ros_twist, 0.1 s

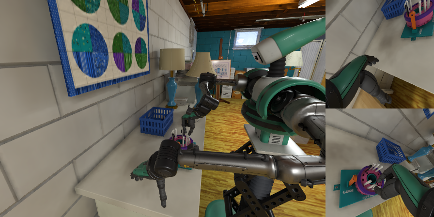R 383 93 163, 2 -2 -100, 79 -62 3, 6, tips 16 32 124, 16 60 125, 7 45 63, -10 43 56, -22 42 51. L 445 456 136, 0 1 -100, -77 63 1, 96, tips 15 17 120, 21 -111 122, 4 -112 123, -12 -112 118, -28 -109 99. Base. Camera 303 800 548, 28 -90 -34, -96 -29 -1

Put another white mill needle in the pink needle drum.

right_twist: {linear: {x: 0.025, y: -0.181, z: 0.041}, angular: {x: 0.00, y: -0.01, z: 0.25}}
right_gripper: {position: 0.007}
right_thumb: {thumb_x: 0.000, thumb_y: 0.000, thumb_z: 0.000}
right_index: {index_x: -0.005, index_y: 0.013, index_z: 0.000}
right_middle: {middle_x: 0.000, middle_y: -0.005, middle_z: 0.021}
right_ring: {ring_x: 0.001, ring_y: -0.007, ring_z: 0.021}
right_little: {little_x: -0.006, little_y: -0.003, little_z: 0.023}
left_twist: {linear: {x: 0.000, y: 0.000, z: 0.000}, angular: {x: 0.00, y: 0.00, z: 0.00}}
left_gripper: {position: 0.096}
left_thumb: {thumb_x: 0.000, thumb_y: 0.000, thumb_z: 0.000}
left_index: {index_x: 0.000, index_y: 0.000, index_z: 0.000}
left_middle: {middle_x: 0.000, middle_y: 0.000, middle_z: 0.000}
left_ring: {ring_x: 0.000, ring_y: 0.000, ring_z: 0.000}
left_little: {little_x: 0.000, little_y: 0.000, little_z: 0.000}
cmd_vel: {linear: {x: 0.000, y: 0.000}, angular: {z: 0.00}}
